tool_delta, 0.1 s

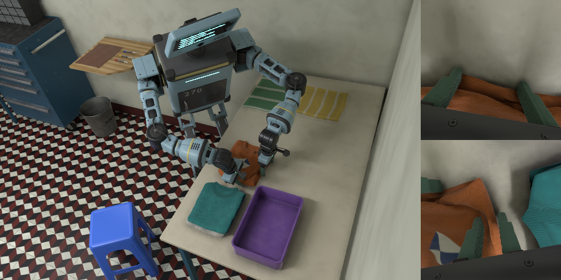R -32 1306 1017, 32 94 13, -48 28 -83, 22. L 99 1323 1098, -5 100 4, -53 1 -85, 82. Base. Camera 2118, -10 70 70, 99 13 0

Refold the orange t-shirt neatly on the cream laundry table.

R501498490499500500500 L500498489499500500499 B500500500
